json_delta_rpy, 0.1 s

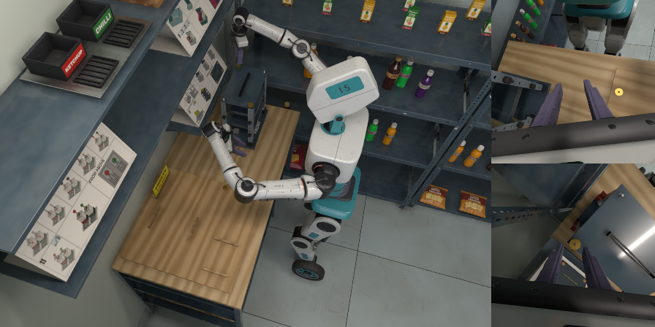R 604 -335 374, 9 -5 -99, -56 82 -9, 38. L 438 87 224, -41 -35 -84, -41 89 -18, 44. Base. Camera 77 1092 1727, 18 -52 -83, -95 -32 -1

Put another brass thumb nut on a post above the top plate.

{"left": {"position": {"x": -1.5, "y": 15.5, "z": -14.2}, "rotation": {"roll": -1.0, "pitch": 3.1, "yaw": 2.5}}}
